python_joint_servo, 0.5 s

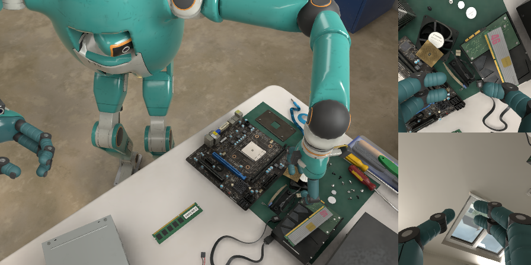R joints 118 60 -76 103 1 -20 -24, 663 56 371, 65 76 4, -63 57 -52, 26, tips 0 -22 146, 12 21 147, -12 21 147. L joints 66 97 -37 84 -83 88 20, 493 530 95, 0 0 -100, 98 22 0, 44, tips 0 31 130, 12 -30 130, -12 -30 130. Torso joints 353. Camera 930 337 835, -61 -5 -79, -9 100 0
right.servo_j([2.058, 1.055, -1.327, 1.792, 0.016, -0.344, -0.421])
right.gripper.move(0.026)
right.move_thumb(0.000, -0.022, 0.146)
right.move_index(0.012, 0.021, 0.147)
right.move_middle(-0.012, 0.021, 0.147)
left.servo_j([1.148, 1.698, -0.645, 1.461, -1.446, 1.537, 0.356])
left.gripper.move(0.044)
left.move_thumb(0.000, 0.031, 0.130)
left.move_index(0.012, -0.030, 0.130)
left.move_middle(-0.012, -0.030, 0.130)
torso.move(0.353)

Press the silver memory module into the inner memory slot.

right.servo_j([1.887, 1.083, -1.207, 1.826, -0.275, -0.121, -0.559])
left.servo_j([1.216, 1.616, -0.658, 1.339, -1.507, 1.584, 0.440])
left.move_thumb(0.000, 0.031, 0.129)
